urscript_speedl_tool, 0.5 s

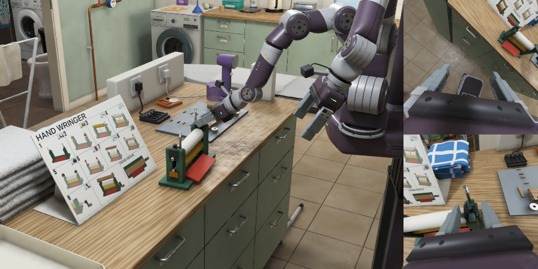R 4 679 1675, -77 57 29, 36 1 93, 48. L 262 472 1145, -47 87 14, -1 -16 99, 94. Base. Camera 836, 0 40 92, 100 0 0

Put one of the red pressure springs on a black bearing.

speedl(in_tool([0.033, 0.162, -0.023, -0.17, 0.02, 0.12]), a=5) # right
rq_move(132) # right
speedl(in_tool([-0.001, 0.000, -0.001, 0.00, 0.00, 0.00]), a=5) # left
rq_move(0) # left
set_base([0.000, 0.000, 0.000])
